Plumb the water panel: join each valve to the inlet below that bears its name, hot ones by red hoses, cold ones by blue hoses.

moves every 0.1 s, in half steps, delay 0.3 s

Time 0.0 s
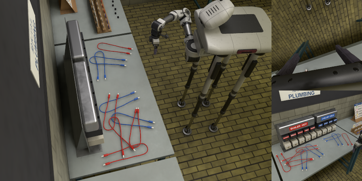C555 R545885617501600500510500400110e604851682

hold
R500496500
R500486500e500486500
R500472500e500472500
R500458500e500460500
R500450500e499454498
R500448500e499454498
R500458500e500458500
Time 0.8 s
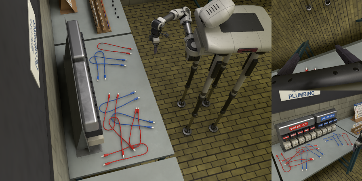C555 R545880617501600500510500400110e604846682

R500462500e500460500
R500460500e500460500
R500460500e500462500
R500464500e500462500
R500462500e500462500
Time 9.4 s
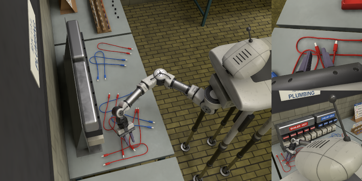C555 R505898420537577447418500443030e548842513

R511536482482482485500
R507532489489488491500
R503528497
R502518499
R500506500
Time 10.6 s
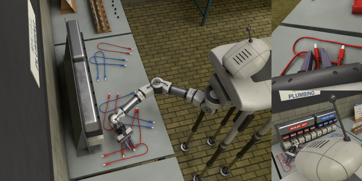C555 R508908416553562443427500431024e545857506

hold
R500500500
hold
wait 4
R500502500500500500476
hold
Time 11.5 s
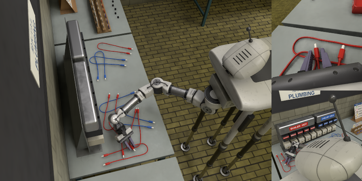C555 R508908416553562443427500431024e545857506

hold
hold
hold
hold
hold
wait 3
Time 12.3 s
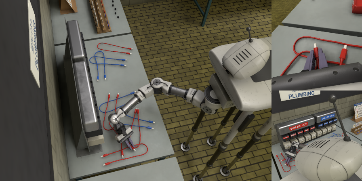C555 R508908416554562443427500431012e545857506

R496478499501504502500
R494454502503512501500
R491448505503526501500
R490456508501538502500
R482466510501550502500
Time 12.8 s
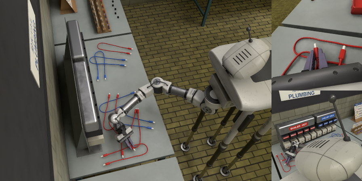C555 R507904416551563442425500434012e546854508

R477470514503558501500
R470474518503564501500e546458563
R467478521503566503500
R462482525504566501500
R460484526504566501500
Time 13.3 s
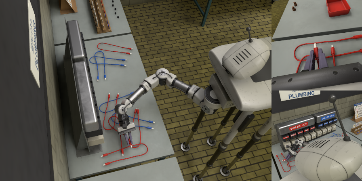C555 R502895419520565427404500473012e556847523

R456486525504566501500
R456488527504566501500
R456490525504566499500
R458494525504562499500
R468496517502546499500e494362411
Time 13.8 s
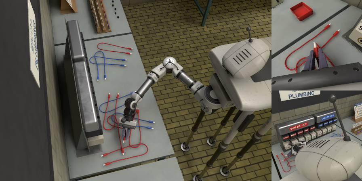C555 R492892425477569431405500532012e564825530

R480494511500530500500e498410429
R489498506499520498500e500454460
R489498506501516497500e498482480
R489500504502516499500e497496492
R489500504500516500500e496500495
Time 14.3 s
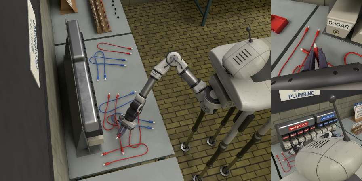C555 R485891429454571446423500564012e563797513

R489500504500518500500e496512508
R489500506500518500500e495530523
R480504509501530497500e490572546
R468506513501548497500e479608551
R464508512501556497500e471600526
